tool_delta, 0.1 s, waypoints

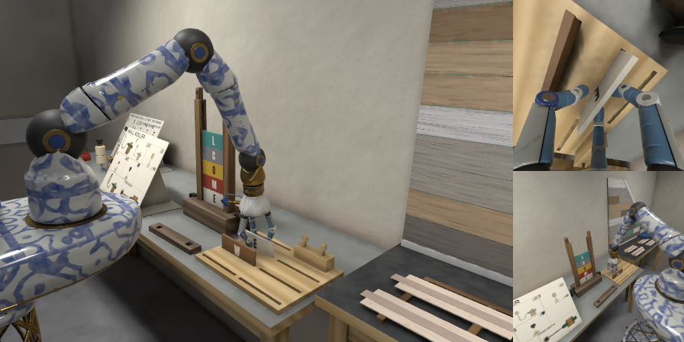R 8 492 1006, 6 100 6, 74 -9 67, 34, tips 0 -25 146, 22 12 146, -21 13 147. Base. Camera 497, 0 27 96, 100 -2 0

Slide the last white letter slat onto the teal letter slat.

R500500500500500500501t500499499i500501500m500500499 B500500500
